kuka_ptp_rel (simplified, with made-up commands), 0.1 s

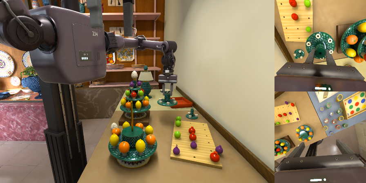R joints -13 146 44 113 -79 56 148, 394 -203 1352, 0 0 -100, 0 -100 0, 110. L joints 107 78 -114 114 -81 -1 38, 397 372 1057, 1 1 -100, -100 -6 -1, 36. Torso joints 870. Base. Camera 562 -474 1290, -39 89 -25, 92 40 -2

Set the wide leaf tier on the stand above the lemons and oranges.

R: PTP_REL {A1 0.17, A2 0.21, A3 -0.06, A4 -0.29, A5 -0.23, A6 0.29, A7 -0.35}
L: PTP_REL {A1 5.25, A2 -2.16, A3 -2.66, A4 3.07, A5 -0.84, A6 2.44, A7 6.87}
L: GRIP(0.1)
SET_torso({t1 -2.0})
